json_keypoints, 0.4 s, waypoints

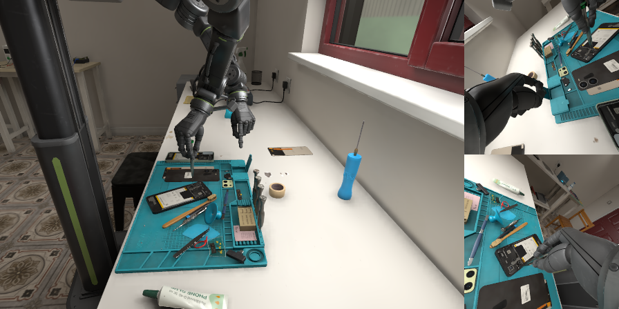R 259 -227 856, -3 -1 -100, -78 -63 3, 2, tips 13 31 105, 20 46 105, 5 47 106, -8 34 52, -18 34 47. L 421 -119 842, -6 0 -100, -13 99 1, 0, tips 28 -65 79, 24 -89 104, 5 -33 54, -8 -32 49, -18 -31 46. Base. Camera 189 -866 1180, 25 86 -45, 96 -26 2
{"right": {"points": [262.6, -225.3, 976.2, 267.4, -219.6, 855.9, 250.1, -233.6, 856.6], "thumb": [12.7, 31.4, 105.2], "index": [19.9, 45.8, 105.4], "middle": [5.0, 46.6, 105.7], "ring": [-7.9, 33.8, 52.1], "little": [-18.2, 33.6, 46.9]}, "left": {"points": [427.7, -119.7, 961.8, 419.7, -109.4, 842.1, 422.2, -129.3, 841.9], "thumb": [27.7, -65.2, 79.1], "index": [23.6, -89.1, 104.2], "middle": [4.6, -33.4, 53.7], "ring": [-7.9, -31.7, 49.4], "little": [-18.2, -31.3, 46.2]}, "base": [0.0, 0.0, 0.000]}

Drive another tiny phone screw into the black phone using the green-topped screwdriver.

{"right": {"points": [261.9, -225.8, 968.8, 265.8, -220.8, 848.6, 250.3, -233.3, 849.2], "thumb": [13.7, 37.5, 103.0], "index": [19.5, 43.7, 104.7], "middle": [4.9, 44.0, 104.6], "ring": [-7.9, 33.9, 52.0], "little": [-18.0, 33.7, 46.8]}, "left": {"points": [427.7, -119.4, 961.9, 419.7, -109.3, 842.2, 422.2, -129.1, 842.0], "thumb": [27.7, -65.3, 78.9], "index": [24.0, -92.3, 102.3], "middle": [4.6, -33.4, 53.6], "ring": [-7.9, -31.8, 49.3], "little": [-18.1, -31.3, 46.1]}}
